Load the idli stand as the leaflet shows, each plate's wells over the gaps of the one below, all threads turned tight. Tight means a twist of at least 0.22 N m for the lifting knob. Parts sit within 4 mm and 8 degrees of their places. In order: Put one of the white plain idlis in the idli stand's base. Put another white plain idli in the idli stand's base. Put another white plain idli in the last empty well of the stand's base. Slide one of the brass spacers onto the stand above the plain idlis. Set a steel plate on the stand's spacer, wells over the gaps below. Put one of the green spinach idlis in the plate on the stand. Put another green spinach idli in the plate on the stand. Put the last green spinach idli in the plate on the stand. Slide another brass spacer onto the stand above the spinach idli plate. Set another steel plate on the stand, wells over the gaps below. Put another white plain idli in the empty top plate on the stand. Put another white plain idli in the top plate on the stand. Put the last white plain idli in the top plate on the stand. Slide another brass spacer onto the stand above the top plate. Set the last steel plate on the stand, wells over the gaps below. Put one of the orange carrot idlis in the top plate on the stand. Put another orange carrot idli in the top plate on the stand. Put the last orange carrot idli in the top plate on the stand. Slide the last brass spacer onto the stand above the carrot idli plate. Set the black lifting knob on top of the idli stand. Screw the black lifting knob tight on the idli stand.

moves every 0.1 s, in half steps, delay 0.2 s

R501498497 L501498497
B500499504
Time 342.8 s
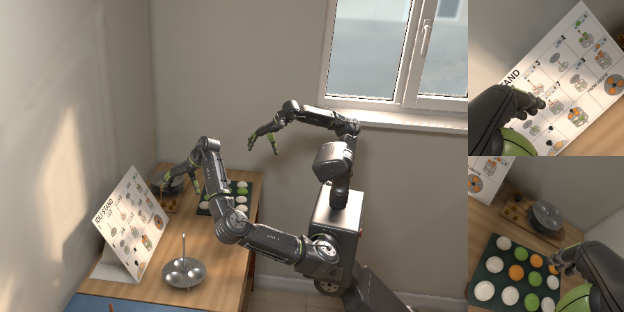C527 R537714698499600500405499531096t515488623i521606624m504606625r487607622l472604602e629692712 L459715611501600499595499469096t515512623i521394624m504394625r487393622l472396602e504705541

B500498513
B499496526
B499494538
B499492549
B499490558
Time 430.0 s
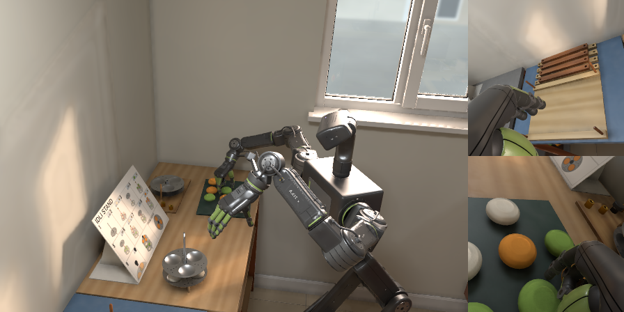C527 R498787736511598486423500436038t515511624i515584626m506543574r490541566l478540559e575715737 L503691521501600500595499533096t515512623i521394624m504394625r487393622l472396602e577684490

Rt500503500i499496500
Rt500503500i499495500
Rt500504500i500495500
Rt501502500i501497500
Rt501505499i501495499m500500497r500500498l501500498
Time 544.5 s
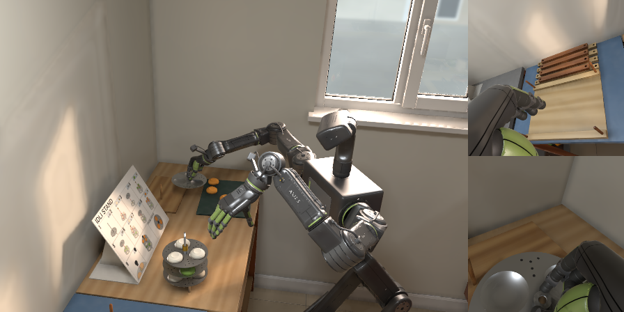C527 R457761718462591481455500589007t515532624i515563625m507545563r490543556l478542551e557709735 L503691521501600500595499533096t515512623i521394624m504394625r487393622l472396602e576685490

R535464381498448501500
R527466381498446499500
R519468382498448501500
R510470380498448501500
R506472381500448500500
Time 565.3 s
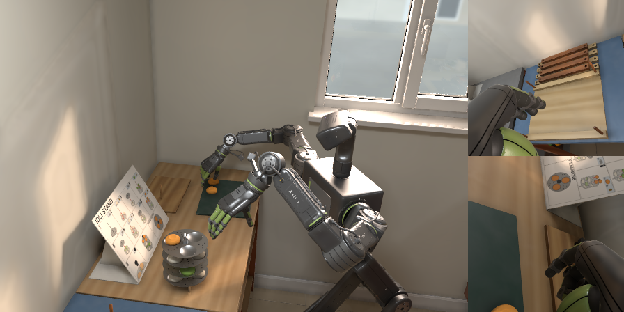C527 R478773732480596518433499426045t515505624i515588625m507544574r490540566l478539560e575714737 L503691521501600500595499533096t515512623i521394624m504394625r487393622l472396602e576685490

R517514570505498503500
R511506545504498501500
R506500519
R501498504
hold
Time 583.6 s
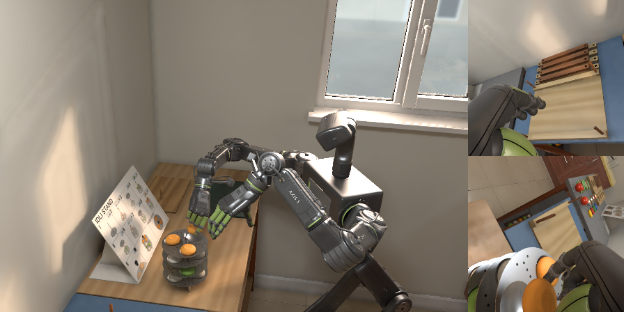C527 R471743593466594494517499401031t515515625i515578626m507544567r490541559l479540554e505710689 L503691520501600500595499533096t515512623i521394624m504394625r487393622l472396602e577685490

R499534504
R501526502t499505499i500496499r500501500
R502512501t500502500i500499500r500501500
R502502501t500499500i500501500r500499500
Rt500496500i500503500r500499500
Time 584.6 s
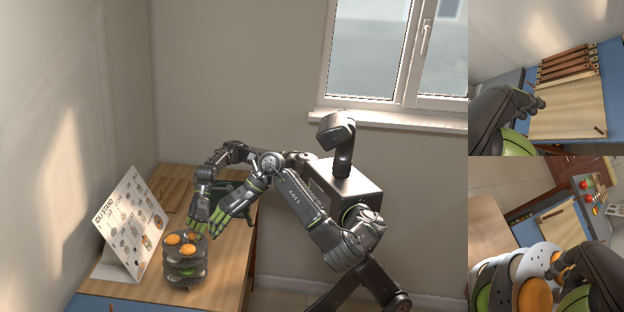C527 R471750594466594494517499401041t515509624i515585626m507544568r490540561l478540555e505714690 L503691520501600500595499533096t515512623i521394624m504394625r487393622l472396602e577685490

Rm499500503r500500502
Rr500500502l500500502
Rt500501500m500500501r500500502l500500501
Rr500500502
R502496501r500500502
R502480501
R502462499
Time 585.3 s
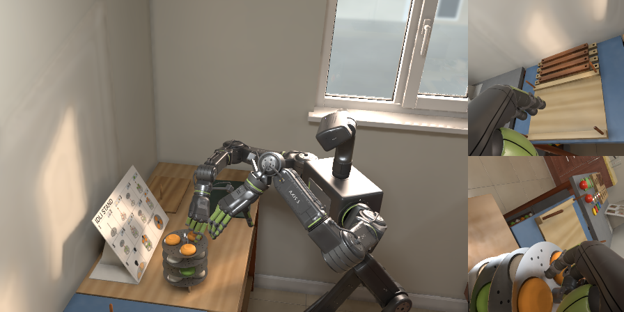C527 R471750594466594494517499401043t515507624i515587626m506544574r490540565l479539560e505714690 L503691520501600500595499533096t515512623i521394624m504394625r487393622l472396602e577685490

R502440499
R502422501e497460490
R502414501
R501418502502500499500
R500436500
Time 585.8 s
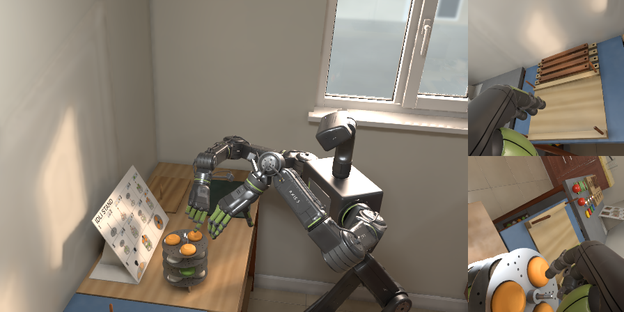C527 R471735594466594494517499401043t515507624i515587626m506544574r490540566l479539560e505708689 L503691520501600500595499533096t515512623i521394624m504394625r487393622l472396602e577685490

R502454499
R502476501
hold
hold
hold
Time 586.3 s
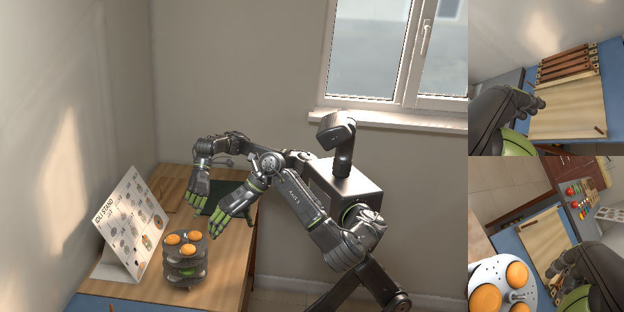C527 R471723594467594494517500401043t515507624i515587626m506544574r490540566l479539560e504701686 L503691520501600500595499533096t515512623i521394624m504394625r487393622l472396602e577685490

B499499503
B495495513
B490488527
B485482540
B480477552
B477473561
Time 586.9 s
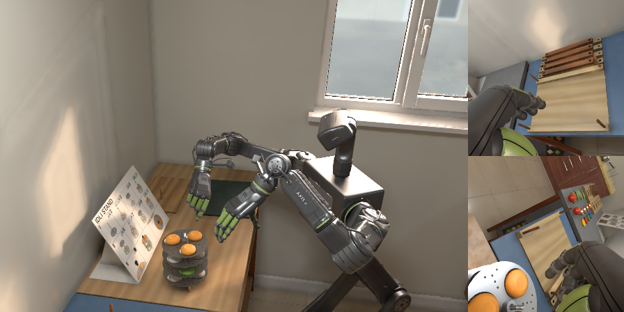C527 R473723589467594493522500403043t515507624i515587626m506544574r490540566l479539560e502701685 L510691518502600501593498538096t515512623i521394624m504394625r487393622l472396602e583685492

B475470567
B474468571
B474468572
B475469570
B477471566
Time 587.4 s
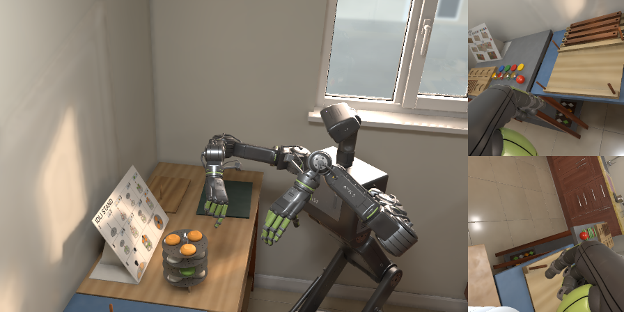C527 R490723577470594484548500412043t515507624i515587626m506544574r490540566l479539560e491701675 L545691519501600501579499562096t515512623i521394624m504394625r487393622l472396602e624685513

B479474558
B482479548
B487485536
B492491523
B497496509
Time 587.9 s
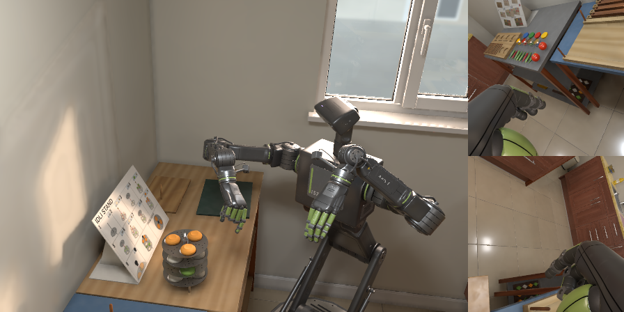C527 R503723571474594478564500423043t515507624i515587626m506544574r490540566l479539560e486702667 L568690524501600501565499576096t515512623i521394624m504394625r487393622l472396602e646685533

hold
hold
hold
hold
hold
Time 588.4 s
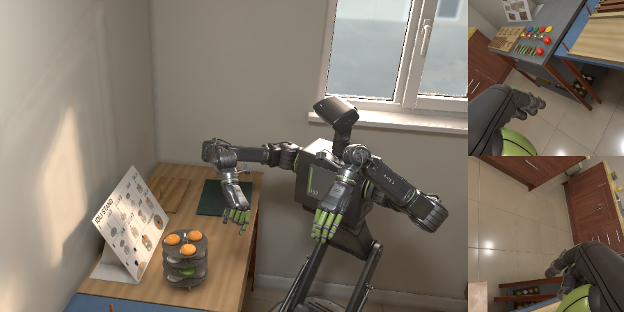C527 R505723569475594478566500425043t515507624i515587626m506544574r490540566l479539560e485702665 L571691524501600501563498578096t515512623i521394624m504394625r487393622l472396602e650685537

hold
hold
hold
hold
R492482512
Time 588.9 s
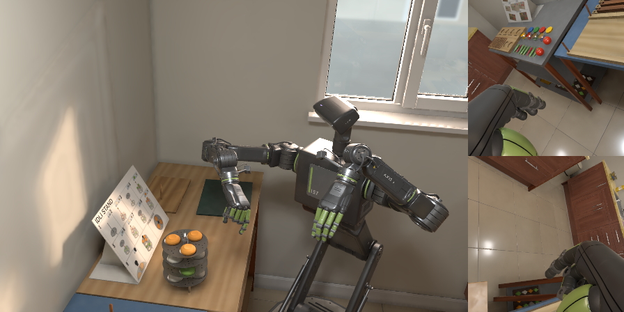C527 R505723570474594477566500425043t515507624i515587626m506544574r490540566l479539560e485701666 L571691525501600501563499578096t515512623i521394624m504394625r487393622l472396602e650685537

R481466530t500505500i500495500
R461468560t500511500i500489500
R443480588t500511500i500489500
R436494605t500510500i500488500
R434506613t500509500i500494500e501518602
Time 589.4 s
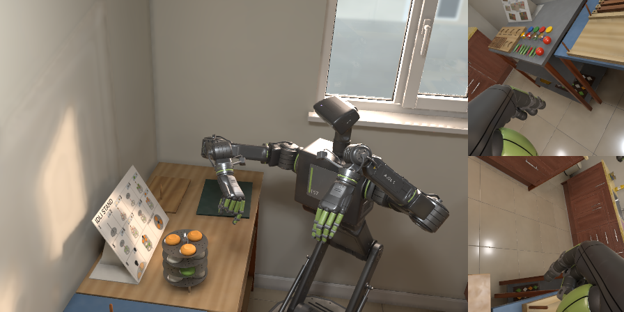C527 R499717579474594477566500425032t515514625i515579626m506544574r490540566l479539560e484701671 L572691525501600501563499578096t515512623i521394624m504394625r487393622l472396602e650685537

R438516616500502500500t500502500i500494500e510520608
R442518615500504500500t500503500e519518607
R446522614499508502500t501502499i501494499m500500499
R446526614499514502500t500502500i500499500m499500500
R446530614499518502500t500501500
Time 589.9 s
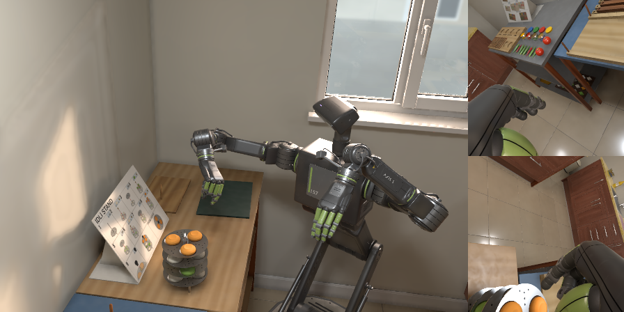C527 R481721610474594477565499424018t515523625i515569626m506544574r490540566l479539560e485706700 L571691525501600501563499578096t515512623i521394624m504394625r487393622l472396602e650685537

R446532614499520504500m500500501
R449534613499520504500
R449538611499522504500
R446540608499524504500
R446542608499524504500
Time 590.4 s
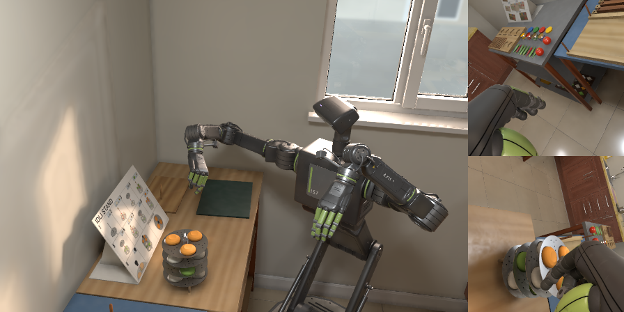C527 R464732645466592481548499412016t515525624i515568626m506543574r490540566l479539560e502710733 L571691525501600501563499578096t515512623i521394624m504394625r487393622l472396602e650685537

R445544605498526506500e551504547
R441546602500526506500e545508539
R440548600500526506500
R436552597500526506500
R432558591500526506500
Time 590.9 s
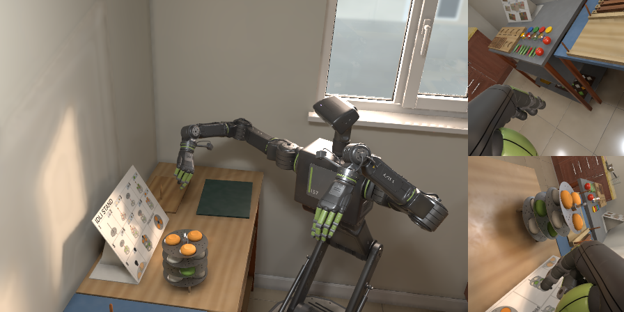C527 R448743671459591488528500404016t515525624i515568626m506543574r490540566l479539560e514711744 L571690525501600501563499578096t515512623i521394624m504394625r487393622l472396602e650685537

R428558584498524506500
R421560576500522506500
R416564566500522506500
R409568554501522504500
R406570541501520504500
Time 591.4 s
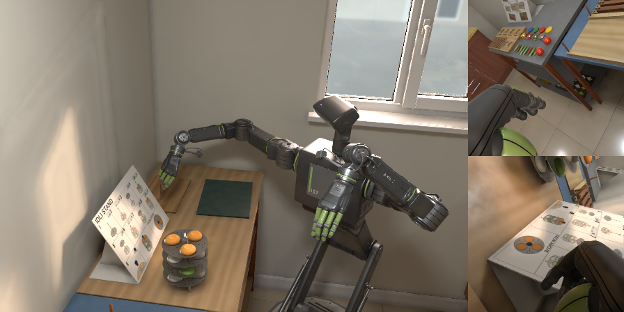C527 R427760695453588497505500400016t515525624i515568626m506543574r490540566l479539560e516712745 L571691525501600501563499578096t515512623i521394624m504394625r487393622l472396602e650685537

R409564523501516504500
R418554511501512504500
R439536502501508504500
R462520496501506502500
R483508493
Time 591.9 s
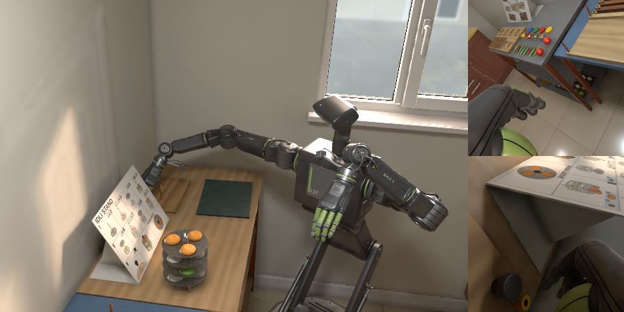C527 R403778704451587505490500401016t515525624i515568626m506543574r490540566l479539560e499714729 L571691525501600501563499578096t515512623i521394624m504394625r487393622l472396602e650685537

hold
R504496499
hold
hold
hold
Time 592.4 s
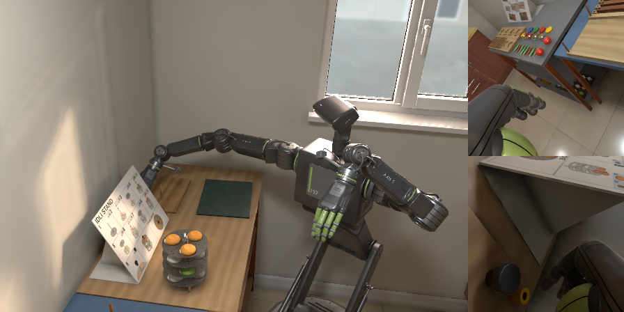C527 R399780704451587506488500401016t515525624i515568626m506543574r490540566l479539560e494715721 L571691525501600501563499578096t515512623i521394624m504394625r487393622l472396602e650685537

R503496497
R503494495
hold
hold
hold
R506512502
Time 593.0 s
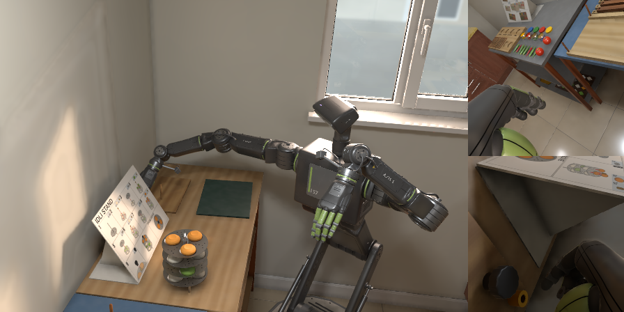C527 R399780703451587506488500401016t515525624i515568626m506543574r490540566l479539560e494715721 L571691525501600501563499578096t515512623i521394624m504394625r487393622l472396602e650685537

R508528500t500502500i500499500
R506532500
R504530501t500502500i500496500
R504518501t500505500i500494500
Ri500494500
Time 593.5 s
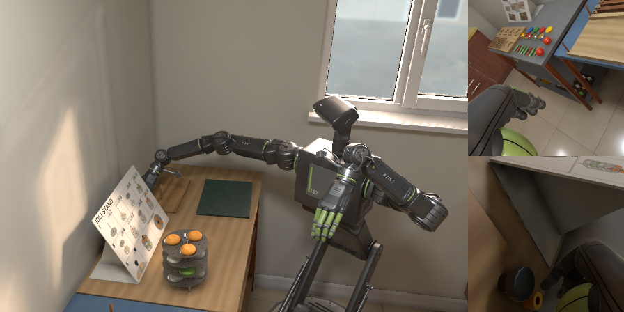C527 R400786703451587506488500401014t515526624i515568626m506543574r490540566l479539560e493718720 L571691525501600501563499578096t515512623i521394624m504394625r487393622l472396602e650685537

Rt500505500i501493500
R504496501t500504500i501493500
Rt500503499i500495498m500500499
Rt500504499i500496498m500500497r500500498l500500498
Ri500497498r500500497
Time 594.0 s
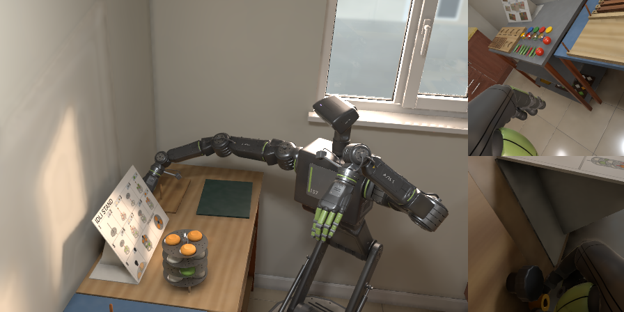C527 R400788703451587506488500401007t515529625i516560626m506544574r490540566l479539560e493720719 L571691525501600501563499578096t515512623i521394624m504394625r487393622l472396602e650685537

Rt501504499m500500497l501500498
Rm500500497r500501498l501501498
hold
hold
hold
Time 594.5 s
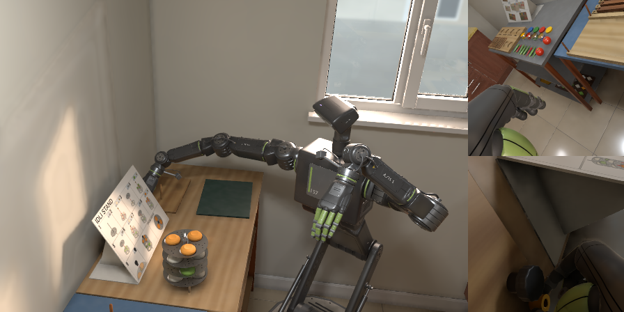C527 R400788703451587506488500401008t515530625i515561625m506544570r490541562l479540556e493720719 L571691525501600501563499578096t515512623i521394624m504394625r487393622l472396602e650685537

hold
R504496501
hold
hold
R502496501
hold
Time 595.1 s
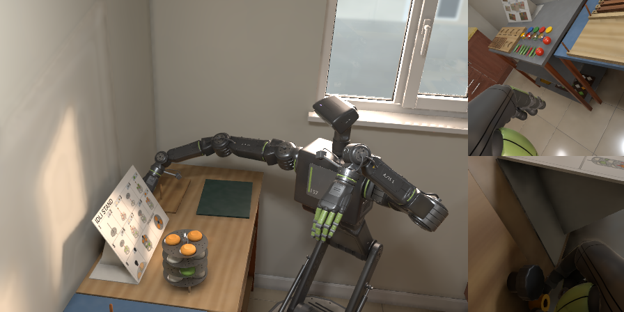C527 R400788704451587506488500401008t515530625i515561625m506544569r490541562l479540556e493720719 L571691525501600501563499578096t515512623i521394624m504394625r487393622l472396602e650685537

R504490501t501506498i501496499r499500499l500500499
R504472501m500500498r499500498
R508446502t501507498i501495499l500500498
R521414506t500506499i500494499m500500498r500501498
R538396506
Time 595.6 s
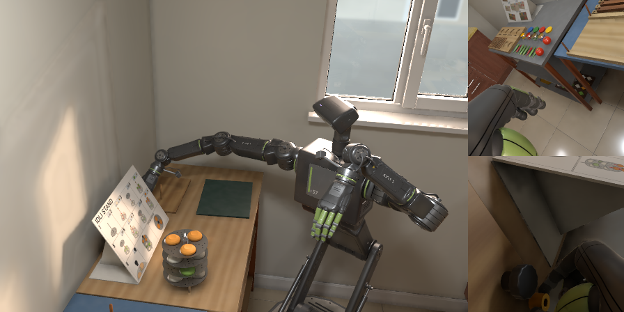C527 R400784704451587506488500401007t516530624i516561626m507544568r490541561l479540555e494719720 L571691525501600501563499578096t515512623i521394624m504394625r487393622l472396602e650685537

R561402496m500500499
R577414482e569450568
R586428457e563442552
R591442431
R588454412
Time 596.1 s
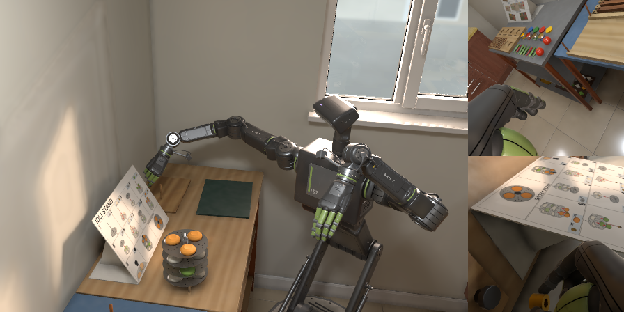C527 R417758701450586507488501401007t515531624i515561626m507544567r490542559l479540554e511703741 L571690525501600501563499578096t515512623i521394624m504394625r487393622l472396602e650685537

R582460402498500499500e529446508
R575466392e511442491
R568468388e496446478
R563472382e482450466
R557472381498502499500
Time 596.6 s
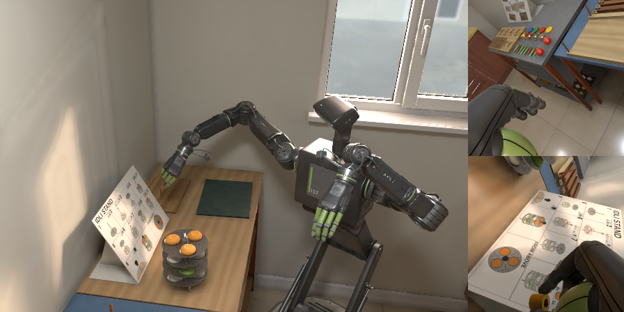C527 R436749677450586507488501401007t515531624i515561626m507544567r490542559l479540554e518690743 L571691525501600501563499578096t515512623i521394624m504394625r487393622l472396602e650685537

R549474379
R545476380
R539478388498502499500e445514450
R529478400e448512447
R523480407
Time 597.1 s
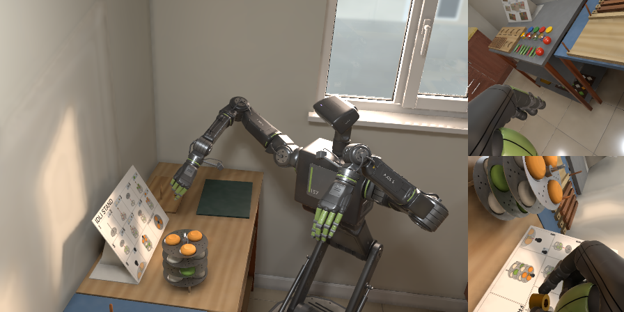C527 R450742644450586508487501401007t515531624i515561626m507544567r490542559l479540554e509680731 L571691525501600501563499578096t515512623i521394624m504394625r487393622l472396602e650685537

R521482406498502499500
R522482402
R521482392
R518482379498500501500
R514486378
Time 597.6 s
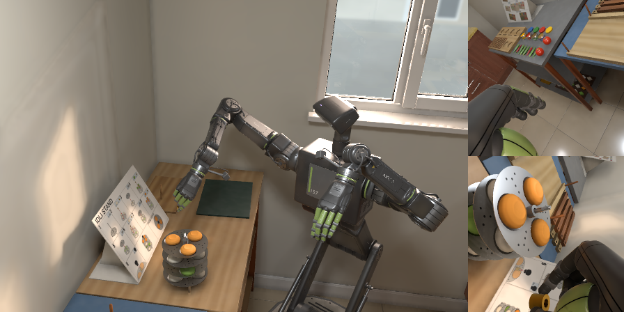C527 R456738617451587508485501401007t515531624i515561626m507544567r490542559l479540554e499675711 L571691525501600501563499578096t515512623i521394624m504394625r487393622l472396602e650685537

R509488384e486498392
R504488410e479524424
R501492442e484526452
R500492471e490516475
hold
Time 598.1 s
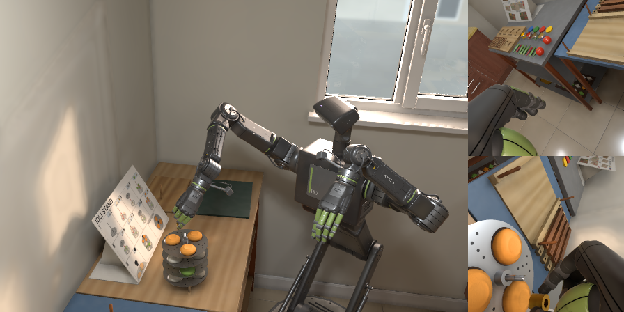C527 R459736587451587508485501401007t515531624i515561626m507544567r490542559l479540554e495669681 L571691524501600501563499578096t515512623i521394624m504394625r487393622l472396602e650685537

hold
R501498502
hold
hold
hold
